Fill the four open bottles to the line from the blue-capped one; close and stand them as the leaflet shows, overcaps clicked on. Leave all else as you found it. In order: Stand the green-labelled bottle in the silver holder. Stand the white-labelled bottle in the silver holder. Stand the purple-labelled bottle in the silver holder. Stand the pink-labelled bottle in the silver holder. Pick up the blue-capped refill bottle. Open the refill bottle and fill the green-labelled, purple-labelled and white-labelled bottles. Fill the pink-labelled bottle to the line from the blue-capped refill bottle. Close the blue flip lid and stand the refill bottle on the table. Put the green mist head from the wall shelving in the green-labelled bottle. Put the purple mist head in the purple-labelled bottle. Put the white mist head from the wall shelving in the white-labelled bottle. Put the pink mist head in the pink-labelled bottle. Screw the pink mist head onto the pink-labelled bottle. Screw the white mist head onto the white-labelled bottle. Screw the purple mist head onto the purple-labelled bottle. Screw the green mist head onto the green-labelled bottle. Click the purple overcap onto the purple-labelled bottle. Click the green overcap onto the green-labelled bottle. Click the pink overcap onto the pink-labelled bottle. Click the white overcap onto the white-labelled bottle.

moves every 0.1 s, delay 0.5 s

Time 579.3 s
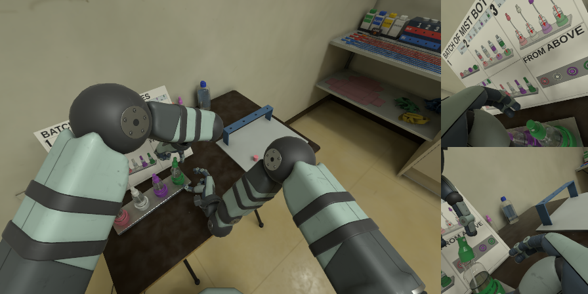C548 R470645345415524548549500587056t512505604i520574605m506574605r492534555e529570306 L457628352500600500597500476052t513493605i520428606m505429605r492466555e463539298 E500548

hold
hold
hold
hold
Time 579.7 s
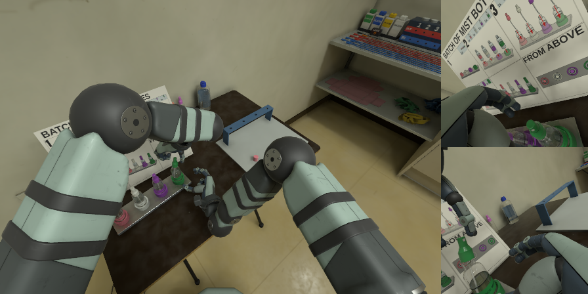C548 R470645345415524548549500587056t512505604i520574605m506574605r492534555e529570306 L457628352500600500597500476052t513493605i520428606m505429605r492466555e463539298 E500548

hold
hold
hold
hold
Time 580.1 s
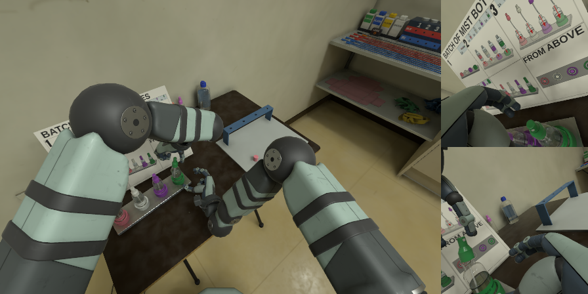C548 R470645345415524548549500587056t512505604i520574605m506574605r492534555e529570306 L457628352500600500597500476052t513493605i520428606m505429605r492466555e463539298 E500548

hold
hold
hold
hold
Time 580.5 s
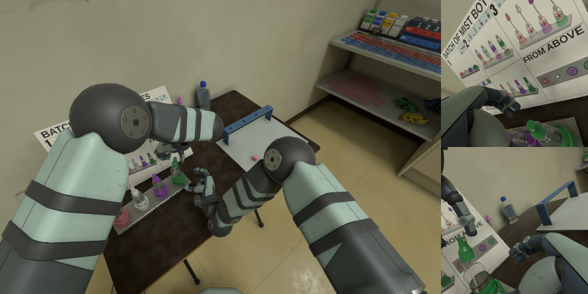C548 R470645345415524548549500587056t512505604i520574605m506574605r492534555e529570306 L457628352500600500597500476052t513493605i520428606m505429605r492466555e463539298 E500548

R489505508t501503500i500497500m500497500 L501505499t500497500i500502500m500503500
R477510517t501505500i500496500m500495500 L501510500t500494500i500506500m500505500
R474511519i500496500m500495500 L501513501t500491500i500509500
R477508516t500505500i500495500m500495500 L501511500t500496500i500504500m500505500
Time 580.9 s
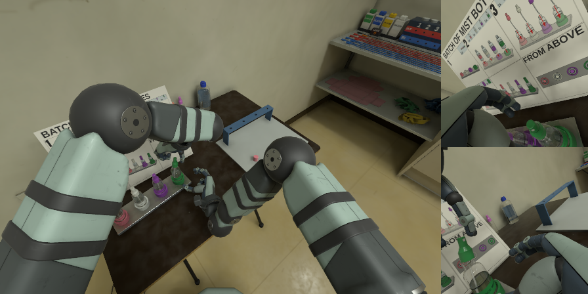C548 R470645345415524548549500587056t512505604i520574605m506574605r492534555e529570306 L457628352500600500597500476052t513493605i520428606m505429605r492466555e463539298 E500548

R481504511t500503500i499498500m500499500 L501510499t500496500i500505500m500505500
R487501507t500511499i499495499m500495499r500500498e500512499 L500508499t500500499i500501500m500502500
R494499503t500501500i500498500m500499500r500501500e502507500 L500506499t500494499i500505499m500502499
R499499501t500507500i500496500m500496500r500500499e501502500 L501505499t500499500i500501500m500501500
